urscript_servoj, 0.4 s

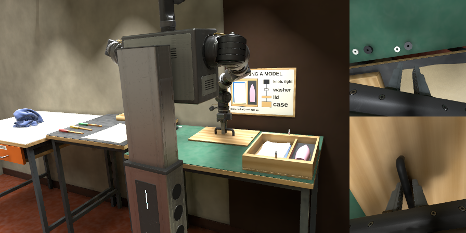R joints 77 -14 -118 43 -64 8 57, 565 17 30, 0 0 -100, 100 9 0, 21. L joints 105 58 -123 122 -68 -4 44, 414 386 174, 0 0 -100, -96 29 0, 22. Torso joints 823. Base. Camera -929 -704 535, 79 57 -23, 57 -82 -7
servoj([1.3412, -0.2476, -2.0546, 0.7487, -1.1140, 0.1447, 0.9932]) # right
rq_move(206) # right
servoj([1.8245, 1.0058, -2.1517, 2.1222, -1.1842, -0.0732, 0.7636]) # left
rq_move(204) # left
set_torso([0.823])
set_base([0.000, 0.000, 0.0000])

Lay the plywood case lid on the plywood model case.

servoj([1.3590, -0.2280, -2.0358, 0.8002, -1.1261, 0.1285, 1.0055]) # right
rq_move(254) # right
servoj([1.8246, 1.0051, -2.1515, 2.1237, -1.1846, -0.0738, 0.7656]) # left
set_base([0.000, 0.000, 0.0001])
